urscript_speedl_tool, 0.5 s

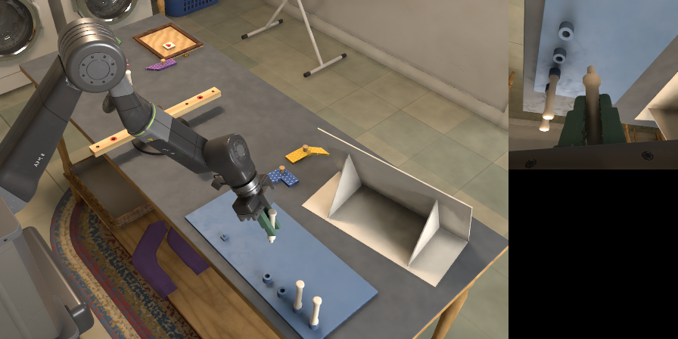R 45 958 804, 46 86 -22, 42 0 91, 13. Camera 1128, 0 69 72, 100 0 0

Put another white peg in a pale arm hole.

speedl(in_tool([0.145, 0.182, -0.081, -0.26, 0.00, -0.45]), a=5)
rq_move(255)
